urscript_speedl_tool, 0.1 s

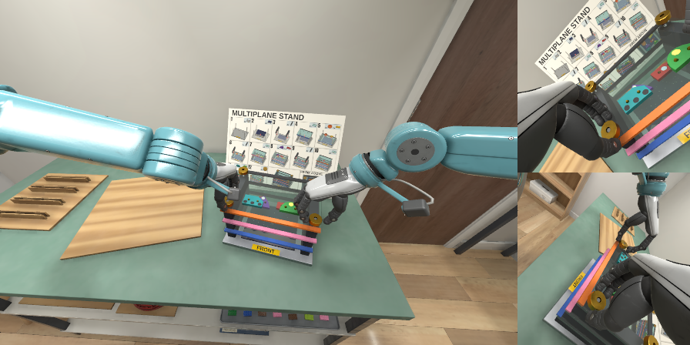R 132 339 251, 0 100 0, -97 0 25, 32, tips 15 23 125, 24 70 125, 6 70 126. L -78 339 305, 0 100 0, -24 0 -97, 31, tips 15 -24 124, 23 -70 126, 6 -69 125. Base. Head 4 39. Camera 506, 0 63 77, 100 0 0

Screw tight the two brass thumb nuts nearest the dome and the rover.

speedl(in_tool([0.004, -0.003, 0.004, -0.01, 0.02, -2.01]), a=5) # right
rq_move(171) # right
set_thumb([0.000, 0.000, 0.000]) # right
set_index([0.000, 0.000, 0.000]) # right
set_middle([0.000, 0.000, 0.000]) # right
speedl(in_tool([0.001, -0.002, -0.004, 0.02, 0.00, -1.94]), a=5) # left
rq_move(173) # left
set_thumb([0.000, 0.000, 0.000]) # left
set_index([0.000, 0.000, 0.000]) # left
set_middle([0.000, 0.000, 0.000]) # left
set_base([0.000, 0.000, 0.00])
set_head([0.00, 0.00])
